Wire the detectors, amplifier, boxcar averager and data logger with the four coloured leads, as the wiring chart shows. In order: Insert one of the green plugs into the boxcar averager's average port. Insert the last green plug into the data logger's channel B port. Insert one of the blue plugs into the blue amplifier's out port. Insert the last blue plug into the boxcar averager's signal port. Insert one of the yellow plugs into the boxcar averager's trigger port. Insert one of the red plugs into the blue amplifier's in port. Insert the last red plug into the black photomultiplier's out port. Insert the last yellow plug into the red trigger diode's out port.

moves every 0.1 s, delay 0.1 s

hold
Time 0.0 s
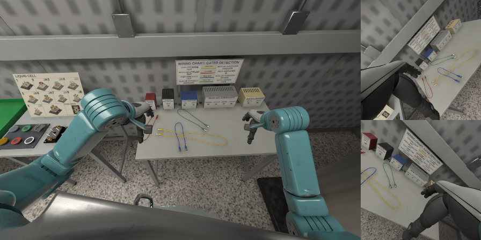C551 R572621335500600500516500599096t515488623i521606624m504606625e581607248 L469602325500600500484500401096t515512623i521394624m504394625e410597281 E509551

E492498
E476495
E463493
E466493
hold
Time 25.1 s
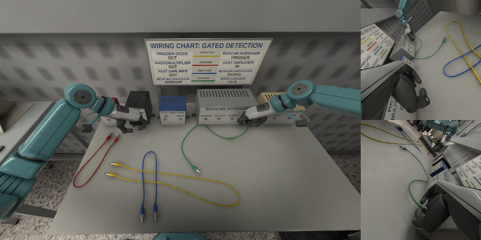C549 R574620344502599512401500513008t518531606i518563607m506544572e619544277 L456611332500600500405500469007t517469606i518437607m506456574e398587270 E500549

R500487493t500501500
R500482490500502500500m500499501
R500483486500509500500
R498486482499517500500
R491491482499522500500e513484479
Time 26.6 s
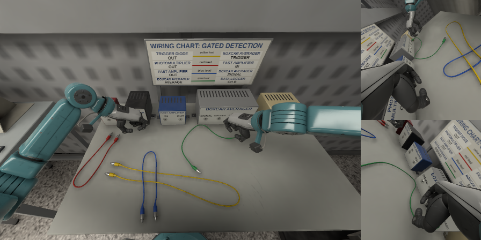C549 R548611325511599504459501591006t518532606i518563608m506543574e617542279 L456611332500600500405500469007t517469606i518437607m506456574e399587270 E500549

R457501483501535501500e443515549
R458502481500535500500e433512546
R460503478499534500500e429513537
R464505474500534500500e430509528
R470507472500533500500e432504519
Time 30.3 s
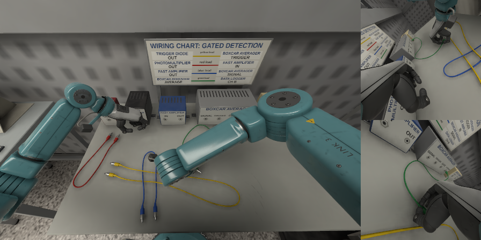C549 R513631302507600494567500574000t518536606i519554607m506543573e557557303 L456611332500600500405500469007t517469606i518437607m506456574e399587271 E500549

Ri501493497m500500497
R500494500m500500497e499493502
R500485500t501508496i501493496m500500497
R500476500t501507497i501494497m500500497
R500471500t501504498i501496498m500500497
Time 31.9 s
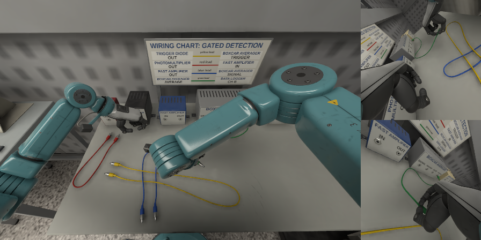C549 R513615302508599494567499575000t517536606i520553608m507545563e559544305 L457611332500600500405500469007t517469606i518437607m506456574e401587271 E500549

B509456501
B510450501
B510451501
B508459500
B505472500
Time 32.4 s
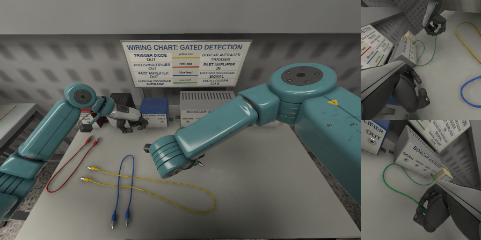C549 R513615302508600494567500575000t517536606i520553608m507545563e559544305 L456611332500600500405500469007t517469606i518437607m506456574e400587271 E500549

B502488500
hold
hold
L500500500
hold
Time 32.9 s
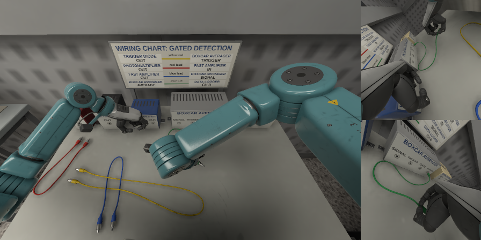C549 R513615302508599494567500575000t517536606i520553608m507545563e558544304 L456611332500600500405500469007t517469606i518437607m506456574e399587271 E500549

hold
hold
R507500504500493500500
R514500510500485500500
R522499516500477500500
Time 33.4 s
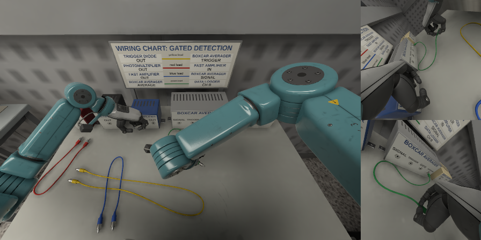C549 R515615303508599494561500579000t517536606i520553608m507545563e562542305 L457611332500600500405500469007t517469606i518437607m506456574e399587271 E500549

R528499522500472501500t501505498i500495498
R533499528500468501500t501506497i500495497e558474490
R537499532500466501500t501507497i501494497e564473482
R544499530500465501500t501508496i501493496e576482469
R550499525500465501500t501509496i501492496e585500454
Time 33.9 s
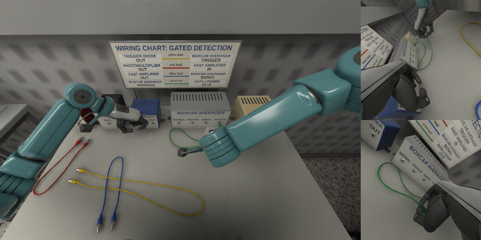C549 R532614317509600499510500600000t517537606i519553608m507545563e594530296 L457610332500600500405500469007t517469606i518437607m506456574e399587270 E500549

R554499516500466501500i502492495e586514439
R556500509500467500500e574518431
R551499504500469500500e552514436
R543499499500471500500e534503448
R537500498500473500500
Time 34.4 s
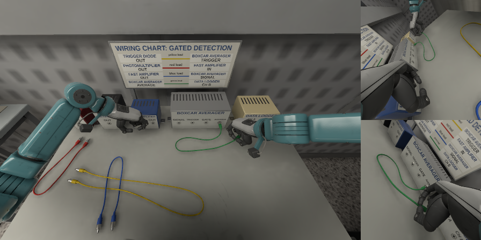C549 R560615323507600503451501587000t517538606i522553608m507545563e627536265 L456611332500600500405500469007t517469606i518437607m506456574e399587271 E500549

R530500500500477500500
R525499502500480500500
R523499502500481500500e504500490
R524499502500480500500e505508489
R525500501499478500500e504513491
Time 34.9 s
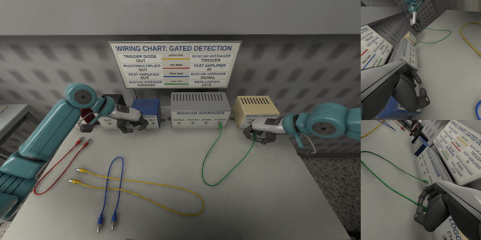C549 R575614323505600506421500562000t517538606i522553608m507545563e631534255 L457611332500600500405500469007t517469606i518437607m506456574e399587271 E500549

R526499502499477500500e502514495
R527500503499474500500
R529501504500471500500
R527502507500473500500
R522504509500479500500
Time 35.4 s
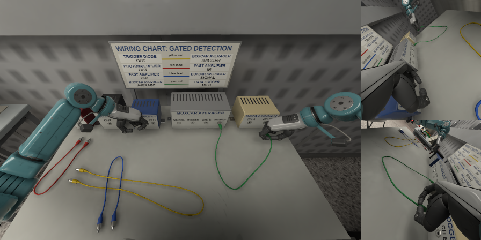C549 R590614325502600506402500520000t517538606i522553608m507545563e630540259 L456611332500600500405500469007t517469606i518437607m506456574e399587270 E500549

R514509513500487500500
R507514517
R503514518
R501509516
R500504511
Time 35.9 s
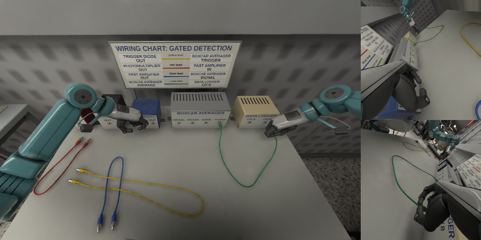C549 R595620333500600506400500504000t517538606i522553608m507545563e624544269 L456611332500600500405500469007t517469606i518437607m506456574e399587270 E500549

R500501505
hold
hold
hold
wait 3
R501500501503504500500
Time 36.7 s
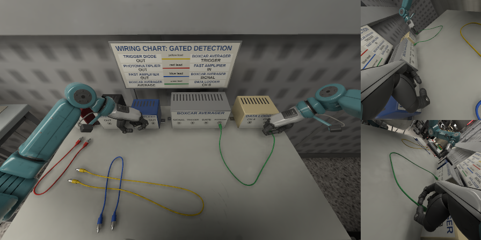C549 R595620335500600506400500504000t517538606i522553608m507545563e623544270 L456611332500600500405500469007t517469606i518437607m506456574e399587271 E500549

R502500501506508501500e508495489
R502500501508510501500
R502500501509511501500
R502500501508509500500
R501499501506507500500
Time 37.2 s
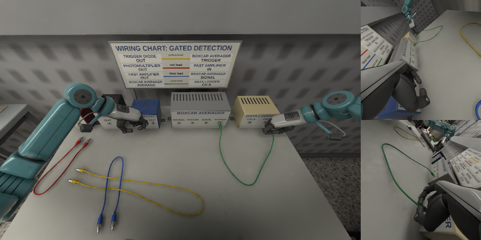C549 R596620336502598520402498521000t517538606i522553608m507545563e628542262 L456611332500600500405500469007t517469606i518437607m506456574e399587271 E500549

hold
hold
hold
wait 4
R500500504500501500500
R499500508
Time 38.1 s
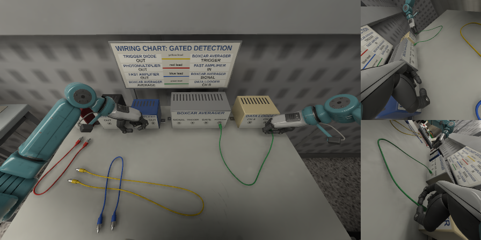C549 R596620337503598522403497524000t517538606i522553608m507545563e629542261 L456611332500600500405500469007t517469606i518437607m506456574e399587271 E500549

R499500508
R499500507
R499500506
R498500505
R498499504500500500500
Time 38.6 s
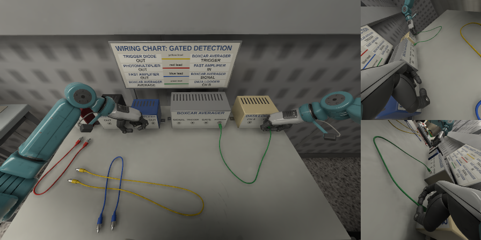C549 R596620340503598521403497524000t518538606i522553608m507545563e627543264 L456611332500600500405500469007t517469606i518437607m506456574e399587271 E500549

hold
hold
hold
R499499506t501513492i499488492
R499498509t502517489i500484489
R500497511i501483488
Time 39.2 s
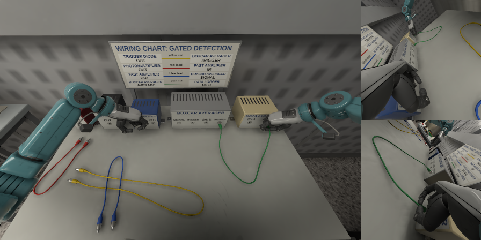C549 R595621341502598521403497524000t518538606i521553608m507545563e627543265 L456611332500600500405500469007t517469606i518437607m506456574e399587271 E500549

R500496513
hold
hold
hold
hold
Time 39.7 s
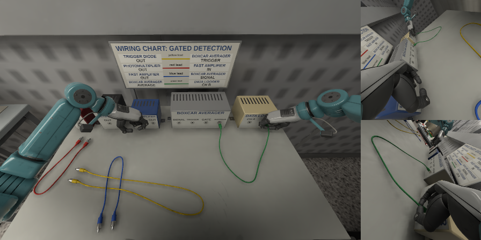C549 R595621342502598520403497524000t517538605i519553608m507545563e626543267 L456611332500600500405500469007t517469606i518437607m506456574e399587271 E500549

hold
R501496506
R501497502
R500497500
R500497498
hold
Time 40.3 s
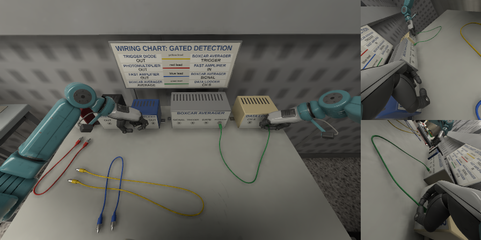C549 R595620341503598521403497524000t516538606i519553608m507545563e627543264 L456611332500600500405500469007t517469606i518437607m506456574e399587270 E500549

hold
Rt504518489i504483487
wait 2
R500498498t504516491i504485489 L493500490500501500500
R500498497t503507496i502494494m500501503 L486500479499502500500
R500498495t502497501i500506498m500497506 L478500468498503499500
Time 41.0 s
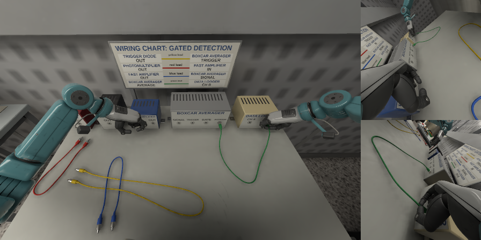C549 R595620341503598521403497525000t516538606i519553609m507545564e627543264 L454611327500600499404500470007t517469606i518437607m506456574e395587267 E500549

R500499494t502493501i499510499m500500506 L473501461497504499500
R500500494t502492501i498510500m500500506 L469501454497505499500
R500500496i498505501m499501506 L468501452497506499500
R500498496t500498500 L467503451496506499500
R500494496m500500502 L468506453496505500500e474478452
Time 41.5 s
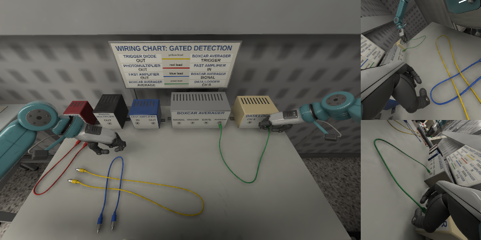C549 R595619338503598522403497524008t518531607i518563608m506544574e628543262 L437611304502600494402500479007t517469606i518437607m506456574e378580245 E500549

R500487493i500499500 L472509459497505500500e481480457
R500482490 L477512466497504500500e488484464
R496482484497501500500t500501500 L483512475498503500500
R488484480494501501500 L488509482498502500500
R470491489491501501500 L493505491
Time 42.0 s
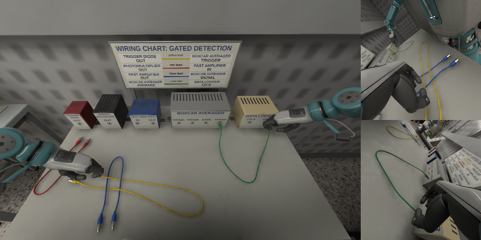C549 R593611331502598518403498526007t518531607i518563608m506544574e631539255 L426617287502600491401500485007t517469606i518437607m506456574e373573227 E500549

R454498502489501501500e488493528 L498502497
R450501508490501501500e483492536
R456501508492501502500e483493531
R466501506495501502500
R476501505496500501500
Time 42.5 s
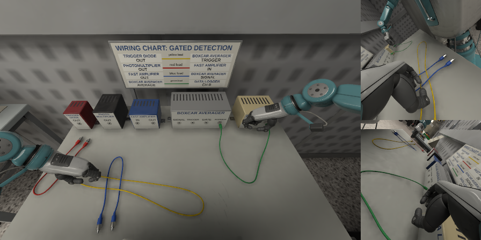C549 R570611333500600502404500528007t518532607i518563608m506544574e624536270 L426617286501599490401500486007t517469606i518437607m506456574e373573226 E500549

R487500503
R496500501
hold
hold
B499500500
B492495500
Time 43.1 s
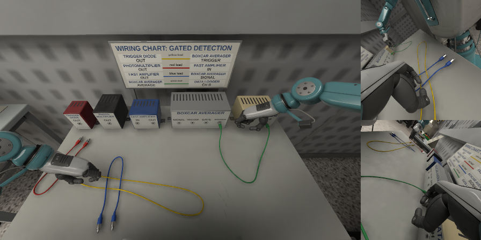C549 R567611334500600500404500527007t518532607i518563608m506544574e622536272 L426617286501599490401500486007t517469606i518437607m506456574e373573226 E500549

B480486500
B468478500
B461473500
B462473500
B470479500
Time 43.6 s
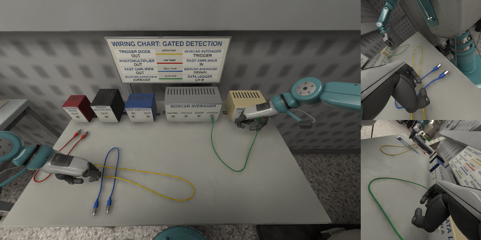C549 R567611334500600500404500527007t518532607i518563608m506544574e624536271 L426617286501599490401500486007t517469606i518437607m506456574e374573225 E500549

B482488500
hold
hold
hold
hold
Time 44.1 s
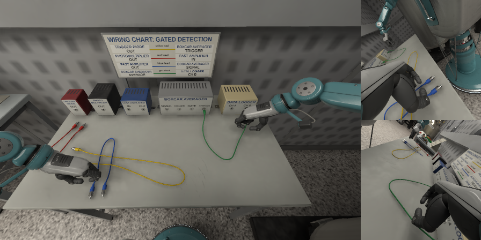C549 R567611334500600500404500527007t518532607i518563608m506544574e622536272 L426617286501599490401500486007t517469606i518437607m506456574e373573226 E500549

hold
hold
hold
L500510500
L499519499
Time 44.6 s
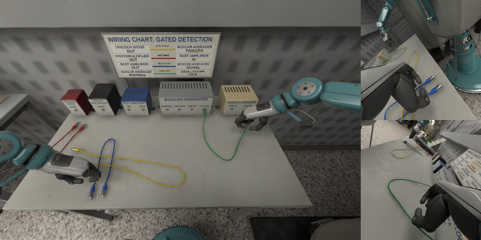C549 R567611334500600500404500527007t518532607i518563608m506544574e622536272 L426619286501599490401500486007t517469606i518437607m506456574e373574226 E500549

L499522500
L499521500
L500518500
L500514500
L500510500
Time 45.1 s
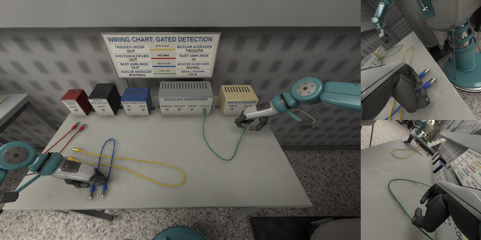C549 R567611334500600500404500527007t518532607i518563608m506544574e622536272 L425629286501599490401500486007t517469606i518437607m506456574e375578225 E500549

L500507500
hold
L500501500
hold
hold
Lt500495500i500504500
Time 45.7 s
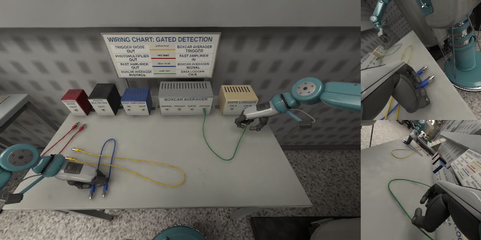C549 R567611334500600500404500527007t518532607i518563608m506544574e622536272 L425631286501599490401500486007t517469606i518437607m506456574e375578225 E500549

hold
Li500504500
Li500504501
Li500504501
Lt500499500i500504500
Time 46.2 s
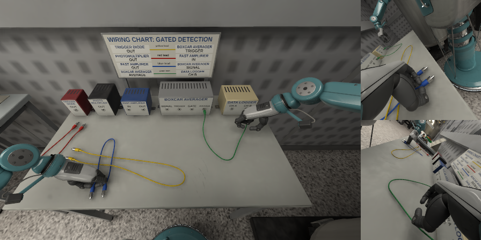C549 R567611334500600500404500527007t518532607i518563608m506544574e622536272 L425631286501599490401500486000t517464606i518442608m506456574e375578225 E500549

Lt500498500i500505500
Lt500501500i500501500
Lt501498498i501503498m500500498
Lt501493496i501507496m500500497
L500497500t501491496i501508496m500500497
